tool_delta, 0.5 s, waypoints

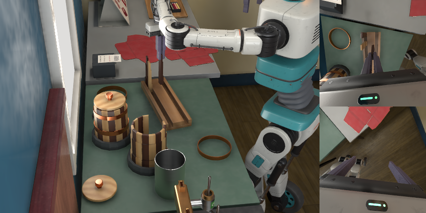R 462 809 2023, 0 100 0, 62 0 78, 128. L 7 922 1710, -1 100 1, 90 0 44, 7. Base. Camera 1130, 0 57 82, 100 0 0

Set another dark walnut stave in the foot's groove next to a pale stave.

R500500500 L326409497500500448493 B500500500
